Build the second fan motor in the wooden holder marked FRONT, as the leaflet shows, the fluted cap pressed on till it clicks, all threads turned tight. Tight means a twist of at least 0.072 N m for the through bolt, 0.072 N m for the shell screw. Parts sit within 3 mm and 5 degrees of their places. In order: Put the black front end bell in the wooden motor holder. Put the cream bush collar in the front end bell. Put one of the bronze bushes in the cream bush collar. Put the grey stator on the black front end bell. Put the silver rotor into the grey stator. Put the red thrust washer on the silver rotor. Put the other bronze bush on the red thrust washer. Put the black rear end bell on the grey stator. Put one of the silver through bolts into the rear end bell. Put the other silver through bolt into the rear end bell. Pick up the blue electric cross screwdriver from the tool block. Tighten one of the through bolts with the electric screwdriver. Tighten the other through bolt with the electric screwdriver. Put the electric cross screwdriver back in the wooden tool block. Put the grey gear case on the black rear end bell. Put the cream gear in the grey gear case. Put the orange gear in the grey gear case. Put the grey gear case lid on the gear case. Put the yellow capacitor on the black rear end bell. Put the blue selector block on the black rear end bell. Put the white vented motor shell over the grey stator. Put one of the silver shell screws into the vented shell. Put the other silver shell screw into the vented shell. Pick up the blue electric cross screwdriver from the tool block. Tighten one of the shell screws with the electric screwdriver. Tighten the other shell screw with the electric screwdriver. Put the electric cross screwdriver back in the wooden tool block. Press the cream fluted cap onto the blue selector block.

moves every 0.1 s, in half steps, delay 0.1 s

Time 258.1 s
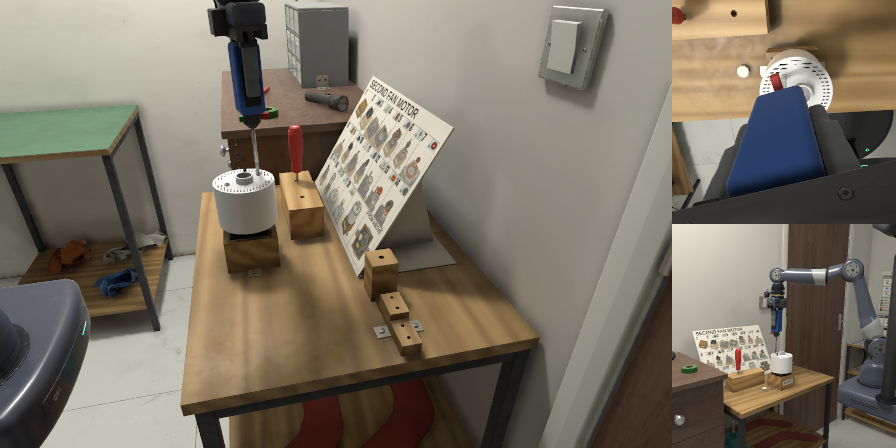C529 R466544427501600500544500410042e408478366

hold
R500514498
hold
R502514498
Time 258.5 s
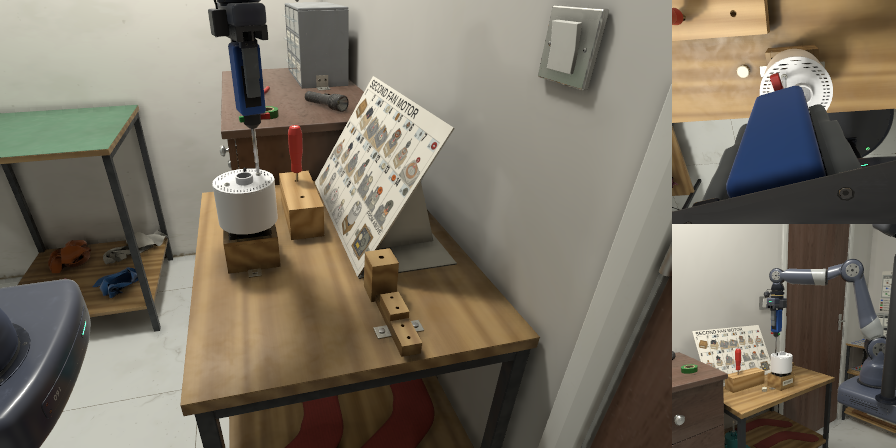C529 R466544427500600500543500410042e408478366

R502514500500502500500
hold
hold
R500514498
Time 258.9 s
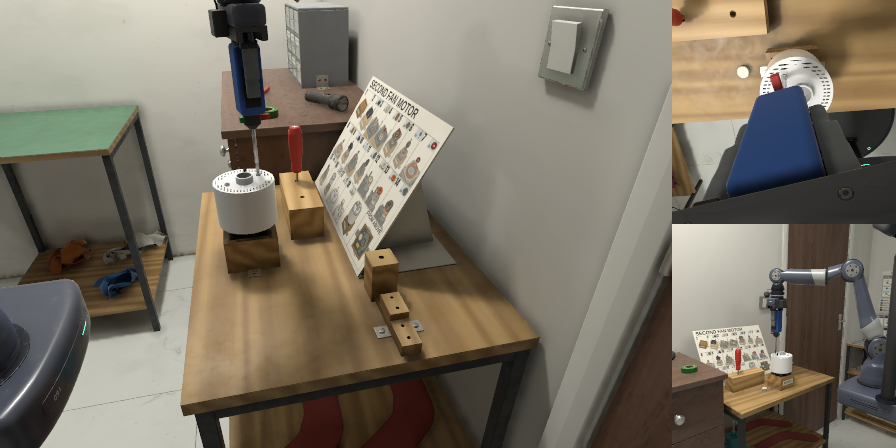C529 R466544427500600500542500409042e408478366

hold
R502516498500502500500
R502498498500500500500
hold
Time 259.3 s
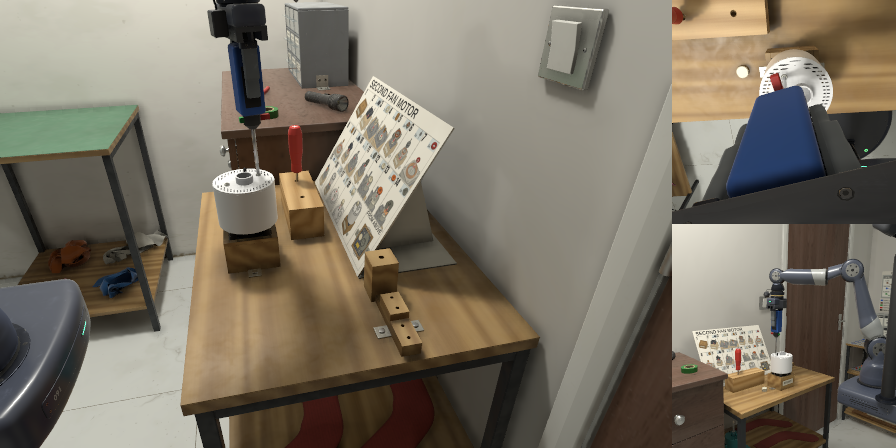C529 R466545427501600499544499410042e408478366

R500498498
hold
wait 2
R500498498502496498500
R500498498502490498500
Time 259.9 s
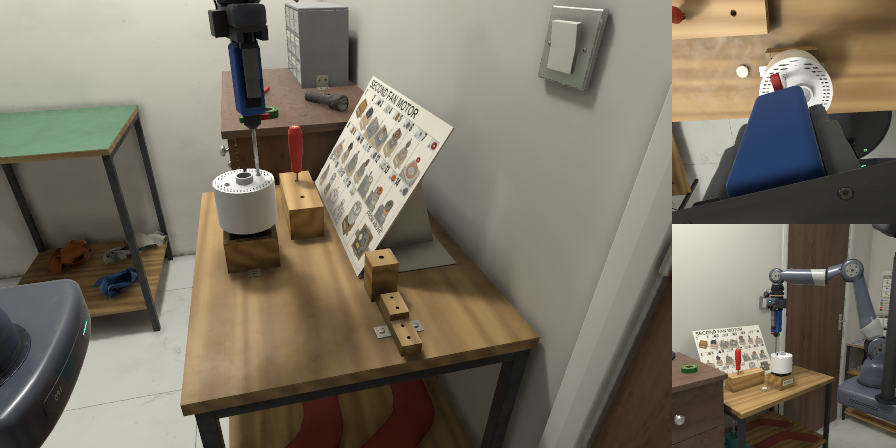C529 R466545427501600499545499410042e408478366

R500498498502486498500
R500498498500486498500
R500496498500492498500
R502494498
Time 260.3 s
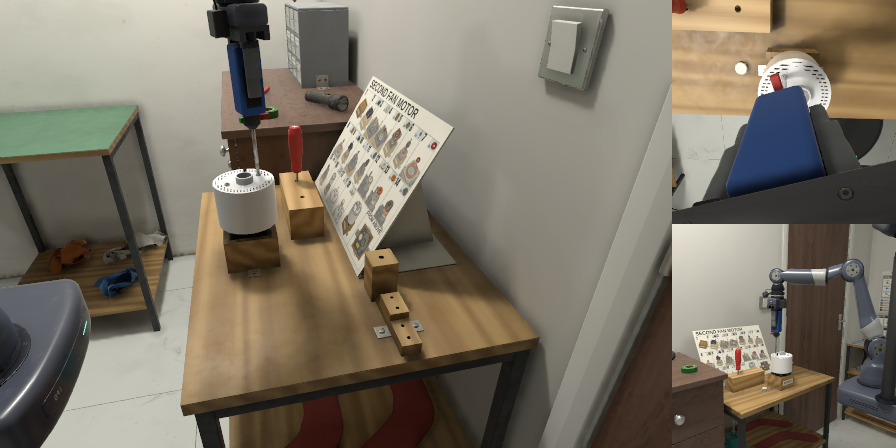C529 R466545427501600499553499415042e407478366

R502492498
R500490498
hold
hold
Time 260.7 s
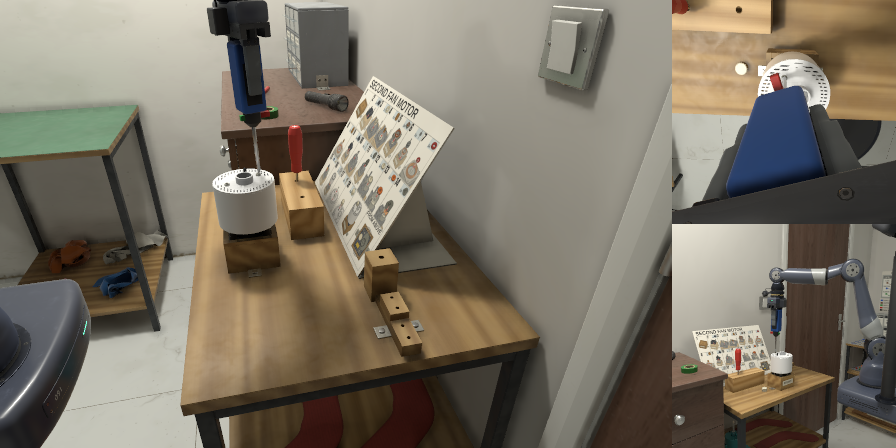C529 R466543427502600499553498415042e407478366

R499496496
hold
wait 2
R500486498
R500478500
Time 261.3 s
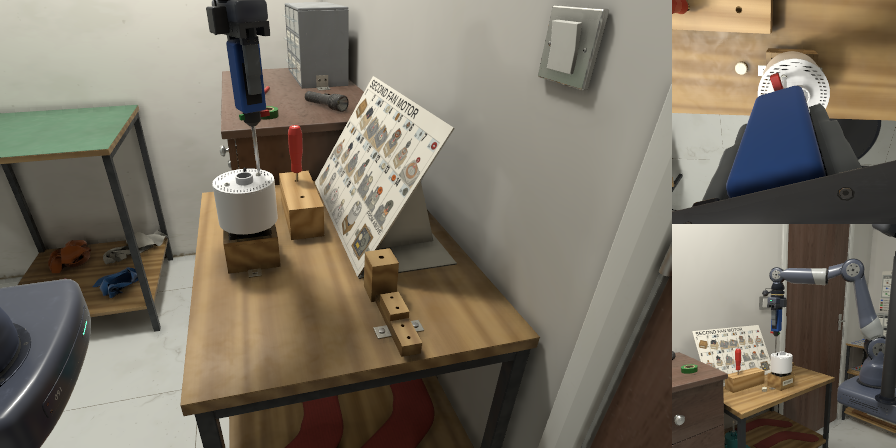C529 R466543427502600499553498415042e407478366

R508484510502502500500
R520496526500506500500
R535514545500514502500
R547530563502522502500
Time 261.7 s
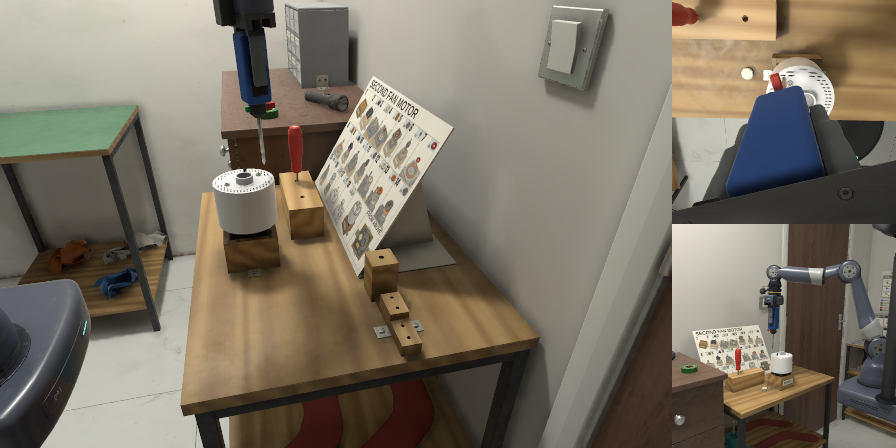C529 R469541431502600499550499413042e409479369

R555548572502528500500
R553560572502530500500
R541568556502526500500
R529572539502522500500
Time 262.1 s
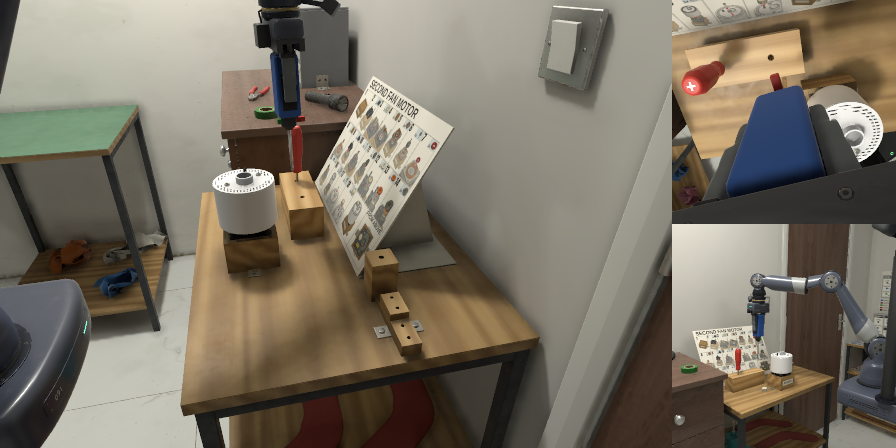C529 R480551445501600500534499406042e421491383

R514556517502516500500
R505538505
R500516500
R500504498500502500500
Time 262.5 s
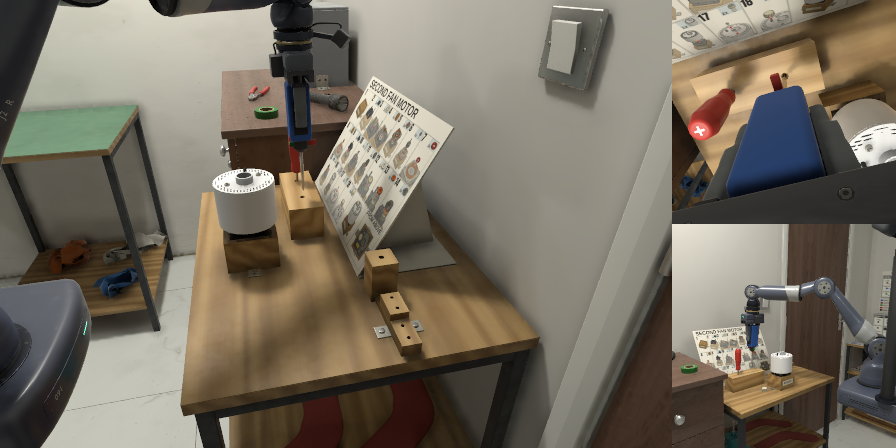C529 R484564451501600500523500403042e426497388

hold
hold
R497494497
hold
R497500497
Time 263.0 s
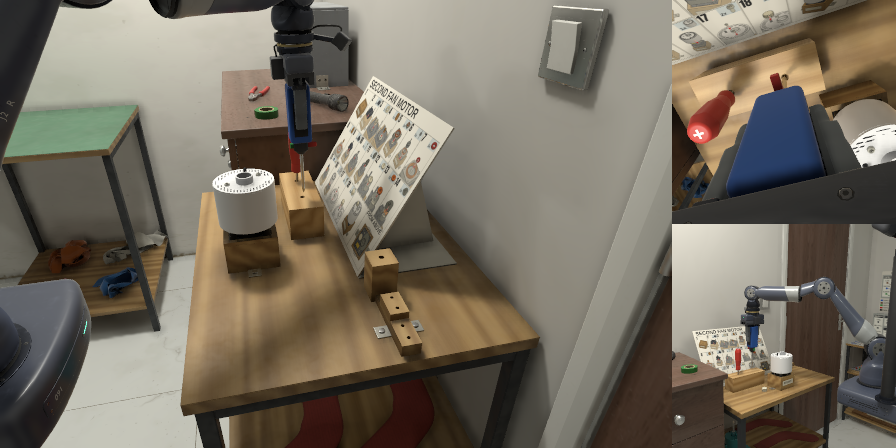C529 R484565451501600500522500402042e426497388

R497510497
R498518498
R498526498
R500532498
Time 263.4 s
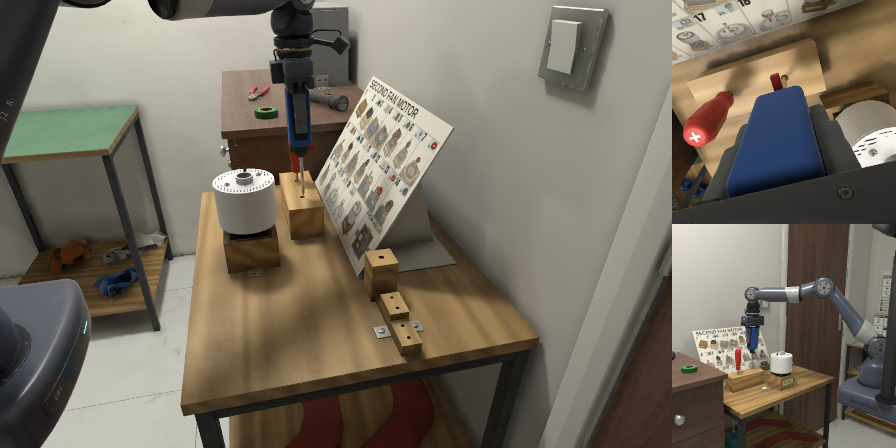C529 R484567451501600500522500402042e426497388

R500540498
R500544498
R500542498
R502536498
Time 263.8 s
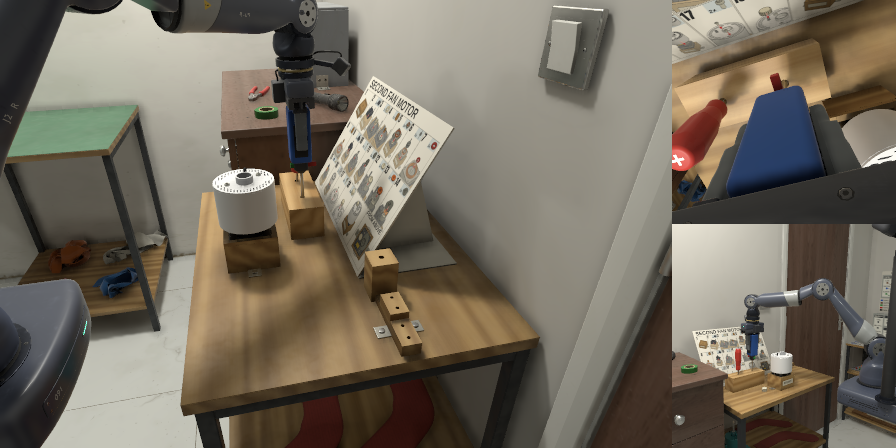C529 R484576451500600500522500402042e427499390

R502526498
R500514498
R500502498
hold
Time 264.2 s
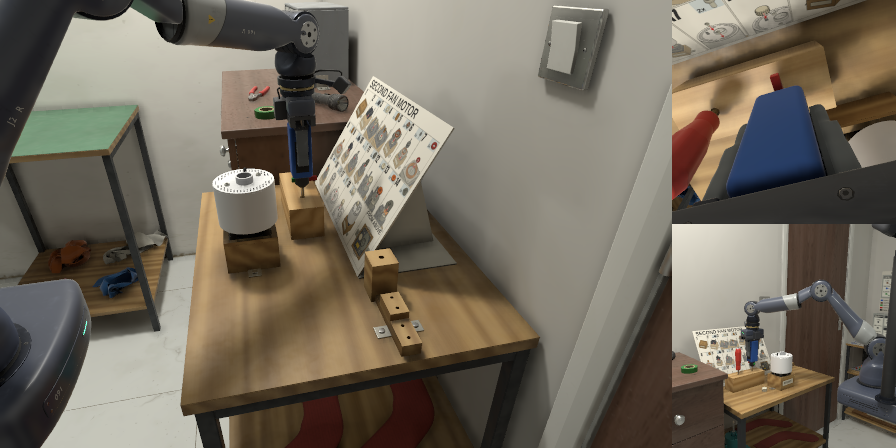C529 R484583451500600500522500402042e428501391

hold
R500496498502500498514
hold
hold
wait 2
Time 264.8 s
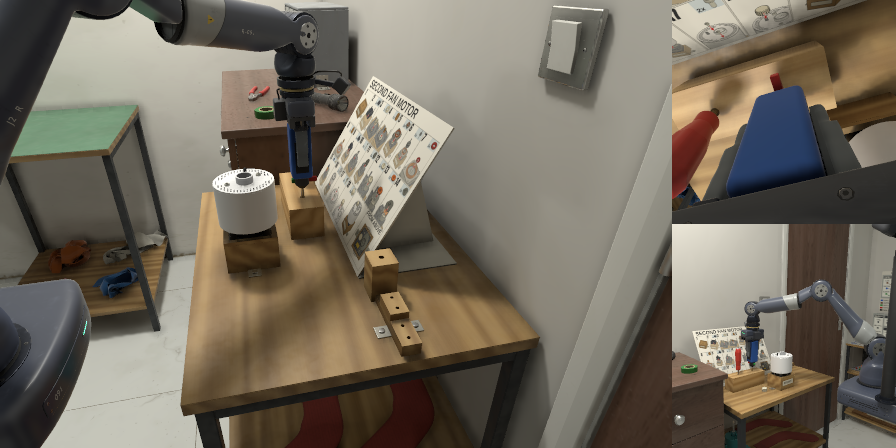C529 R484583451500600500522500402042e428500390

hold
hold
R499500496500500500500
R500492498
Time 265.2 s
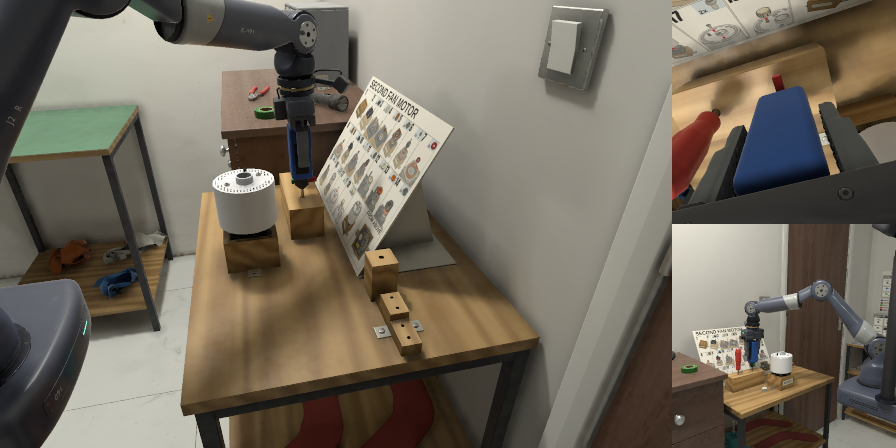C529 R484583451501600500522500402056e428500390

R498478498
R497454497
R497428497
R497418497
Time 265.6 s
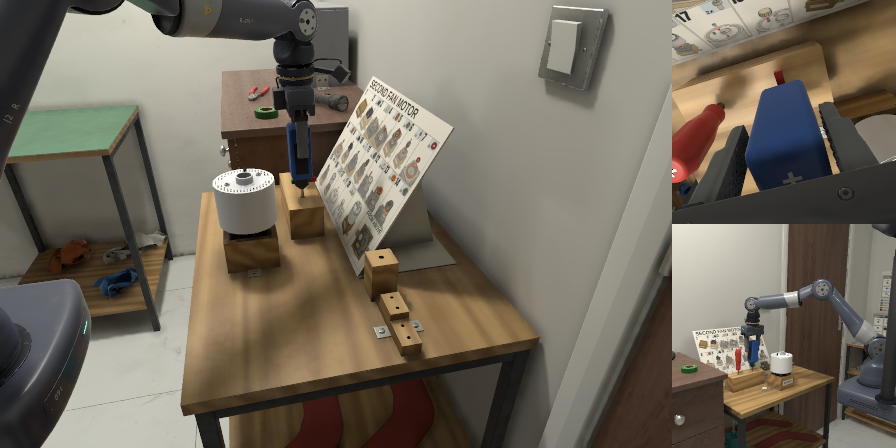C529 R484576451501600500522500402056e427499390

R498422498
R493438497500502500500
R481458496500508500500
R459474493500520500500
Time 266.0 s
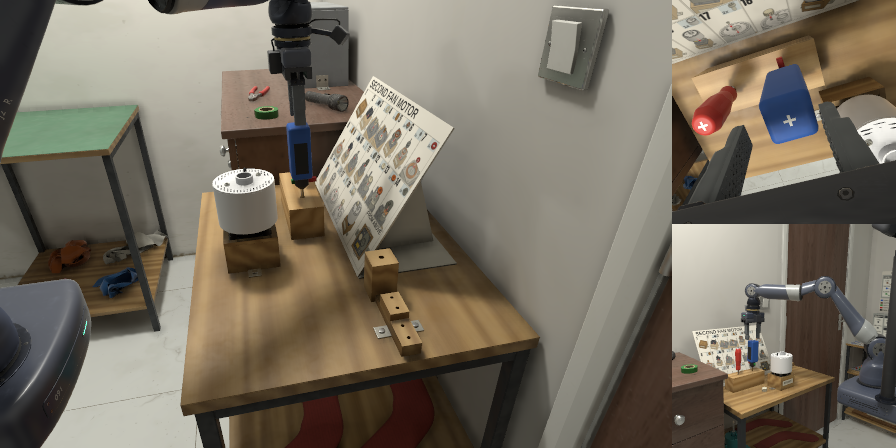C529 R483561451501600500520500402056e426497388

R434482490500534500500
R424492490500540502500
R426504492500544502500
R439530493500550502500
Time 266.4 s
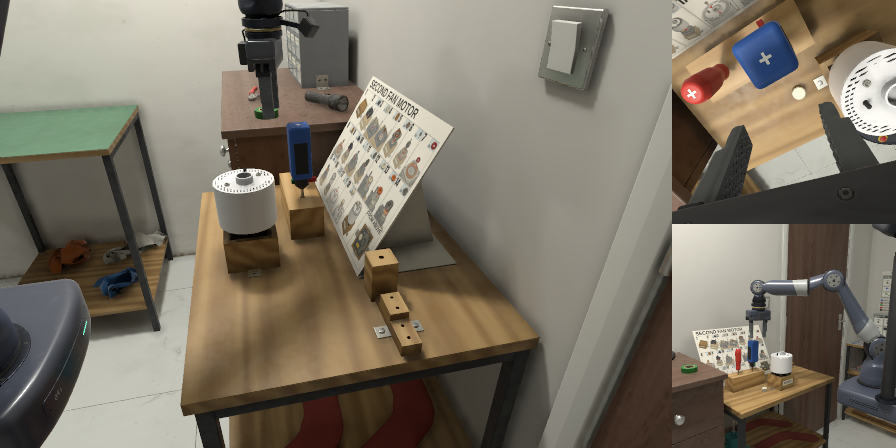C529 R469559449501600500495500400056e418489384

R450558495500560500500
R460582495500574500500
R468598495502584502500
R479608497502586502500
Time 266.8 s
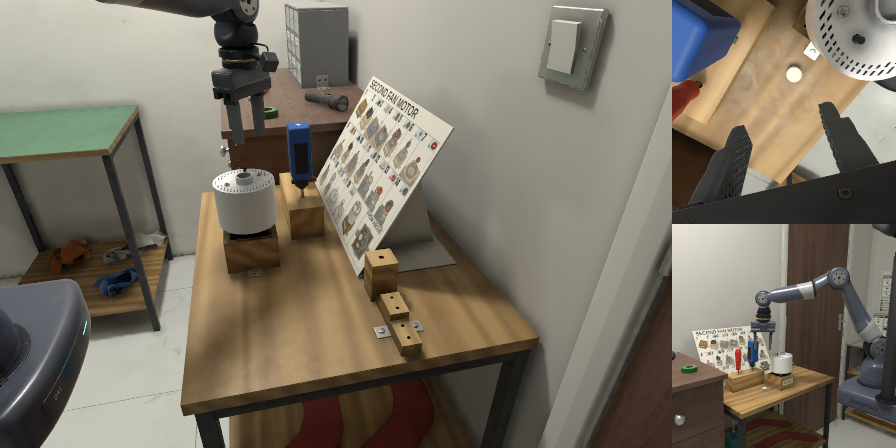C529 R459573449501600500448501414056e412487383

R487616497500588502500
R491612498500580500500
R495606497502568500500
R498584498502548500500
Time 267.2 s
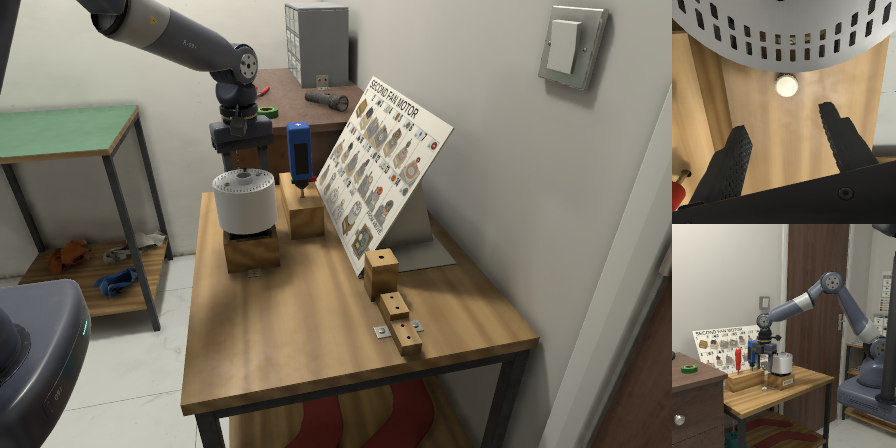C529 R456598448501600500408501460056e415492389

R500560498502528500500
R500532498502514500500
R500510498
hold
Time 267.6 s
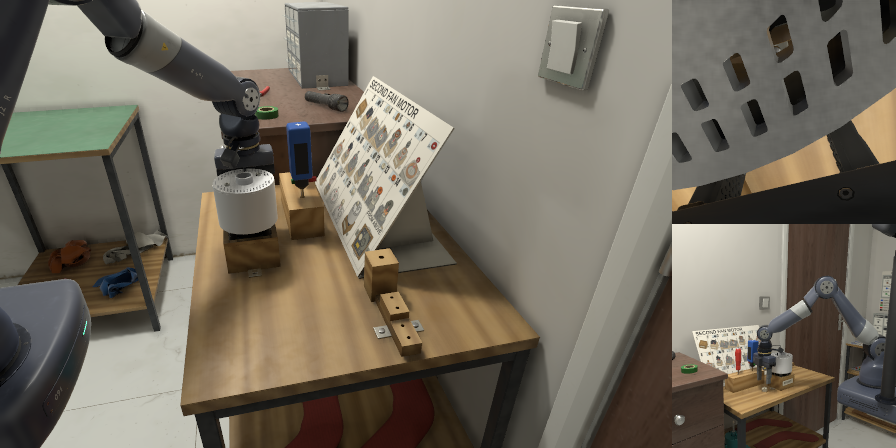C529 R456609448501600500402501479056e419497394

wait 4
R498496500
hold
R500498498
hold
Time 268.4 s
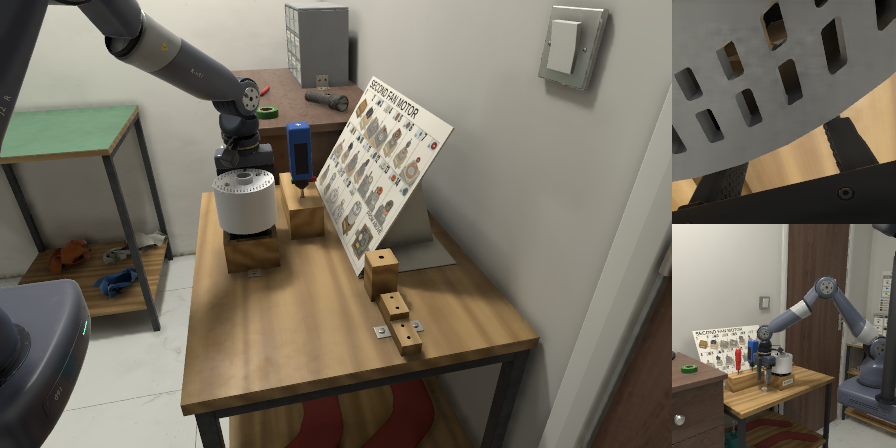C529 R456609449501600501402501479056e418497394

R500500498500500500482
R498508498
R498520498
R500534498
